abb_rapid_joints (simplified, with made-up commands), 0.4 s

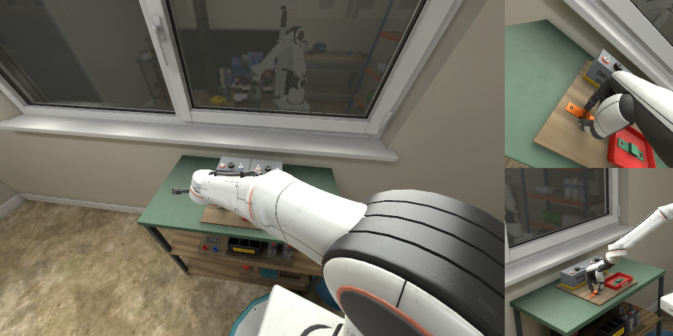R joints -67 11 115 -59 45 72, 361 487 34, 0 0 -100, 96 29 0, 10, tips 21 43 177, 23 87 179, 8 62 106, -14 57 94, -30 55 85. Torso joints 353. Camera 16 192 644, 66 30 -69, 41 -91 0
MoveAbsJ [-67.1,11.0,114.7,-59.4,44.9,72.5], v10, fine, tool0;
g_MoveTo 10.5;
Set_thumb [21.1,42.7,176.6];
Set_index [23.1,87.0,179.1];
Set_middle [7.6,62.0,105.5];
Set_ring [-13.8,56.9,93.9];
Set_little [-30.3,55.3,84.9];
Set_torso [353.0];

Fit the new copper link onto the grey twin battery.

MoveAbsJ [-67.1,10.7,114.5,-58.4,45.3,71.2], v10, fine, tool0;
g_MoveTo 0.0;
Set_thumb [23.0,61.6,171.3];
Set_index [24.8,67.7,172.4];
Set_middle [8.8,62.1,99.7];
Set_ring [-13.8,56.9,89.9];
Set_little [-29.1,56.5,79.8];
